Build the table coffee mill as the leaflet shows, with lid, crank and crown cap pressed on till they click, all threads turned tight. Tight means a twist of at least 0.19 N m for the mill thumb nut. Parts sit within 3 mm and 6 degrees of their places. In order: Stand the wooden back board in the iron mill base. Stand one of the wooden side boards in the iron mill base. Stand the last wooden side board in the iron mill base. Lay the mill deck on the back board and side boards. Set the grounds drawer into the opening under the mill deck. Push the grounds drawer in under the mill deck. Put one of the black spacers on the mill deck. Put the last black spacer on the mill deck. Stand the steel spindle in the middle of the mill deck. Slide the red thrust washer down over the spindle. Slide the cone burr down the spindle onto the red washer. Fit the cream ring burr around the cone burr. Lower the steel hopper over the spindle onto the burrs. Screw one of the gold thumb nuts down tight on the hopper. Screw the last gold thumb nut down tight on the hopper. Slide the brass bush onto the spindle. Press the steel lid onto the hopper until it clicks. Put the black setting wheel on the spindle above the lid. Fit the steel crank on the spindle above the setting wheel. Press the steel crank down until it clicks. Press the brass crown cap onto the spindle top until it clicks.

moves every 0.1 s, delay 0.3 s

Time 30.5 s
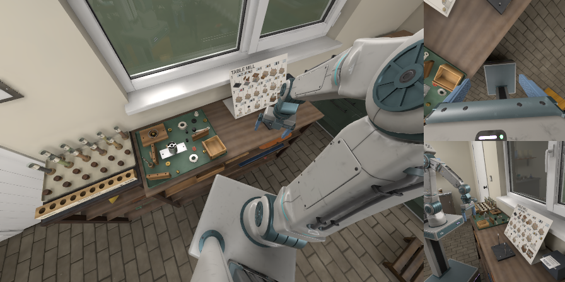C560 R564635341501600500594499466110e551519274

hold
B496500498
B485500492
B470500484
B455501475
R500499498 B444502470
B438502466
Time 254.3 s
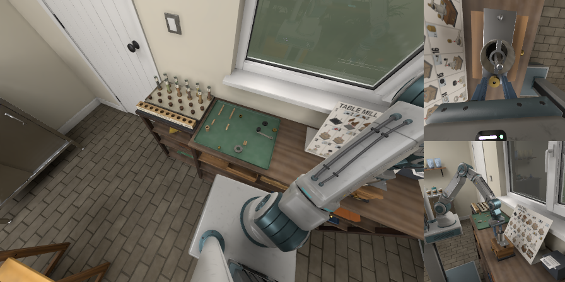C560 R664661302500600500487500401032e598544295

R500500501500477500500
hold
hold
R500500499
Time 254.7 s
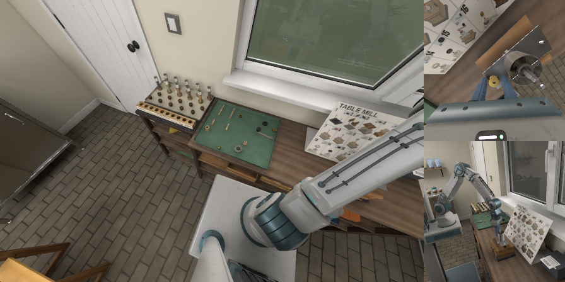C560 R664660302500600500555500416032e600542289

hold
hold
hold
R500501500
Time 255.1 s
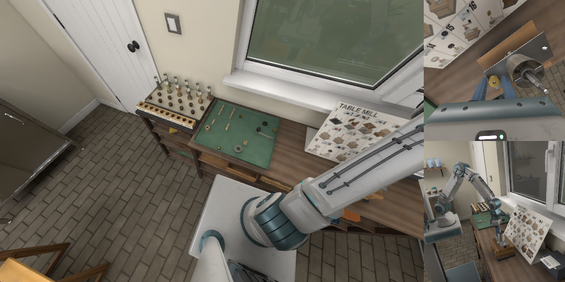C560 R664660302500600500560500420032e600541288

hold
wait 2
R499499500500500500467
hold
R500500500
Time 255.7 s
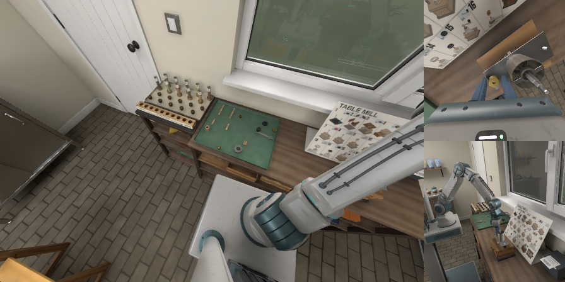C560 R664661302500600500559500420032e600542288

hold
R500500499500502500500
R500500499500510500500
R500500499499522500500
R500500499499537500500
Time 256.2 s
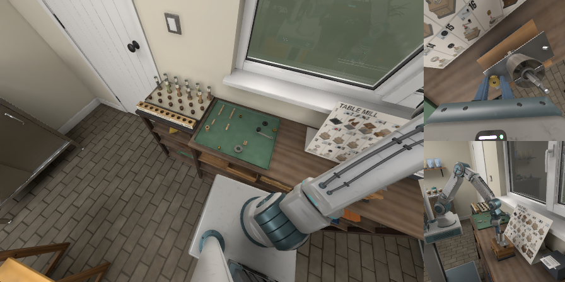C560 R664661302500600500560500420024e600542288

R500500499500548500500
R500500499500553500500
R500500499500554500500
R499500499500554500500e491507522
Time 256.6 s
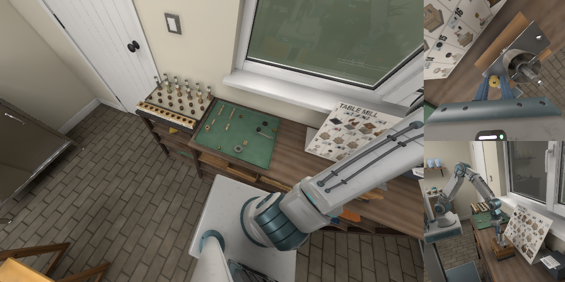C560 R664661302500600500535500406024e599542291

R499500499500555500500
R499500499500555500500
R499500499500555500500
R499500499500554500500
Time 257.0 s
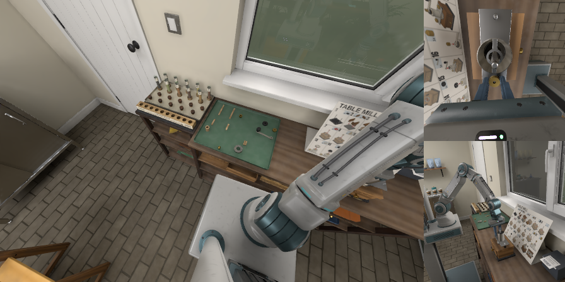C560 R664661302500600500462500408024e596544298

R499499499500551500500
R499499499500533500500
R499499499500514500500
hold
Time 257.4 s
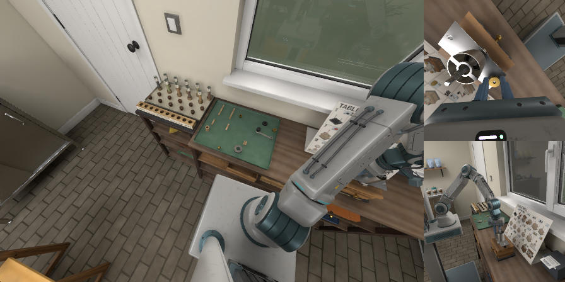C560 R664661302501600500413501452024e593548306

hold
R499499499500499500510
R499499499500499500508
R500499500
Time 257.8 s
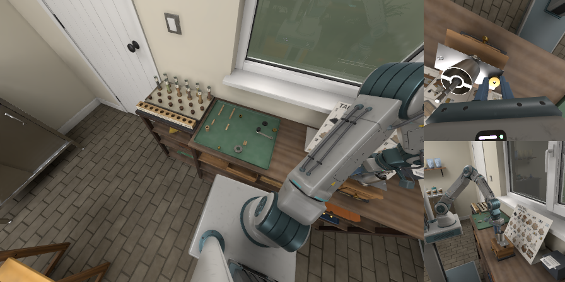C560 R663661301501600500401501489024e592549308

hold
R500501501500498500500
R500500500500489500500
R500500500499478500500
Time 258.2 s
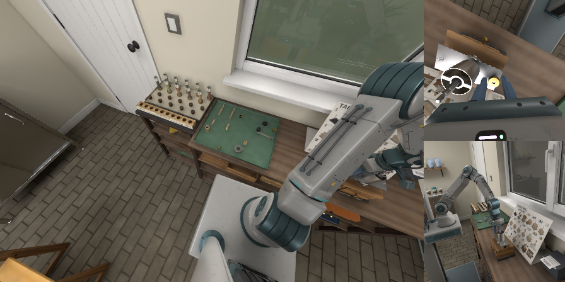C560 R663661301501600500401501489032e592549308

R501500500499463500500
R500500500500452500500
R501499500500447500500
R500499500500446500500
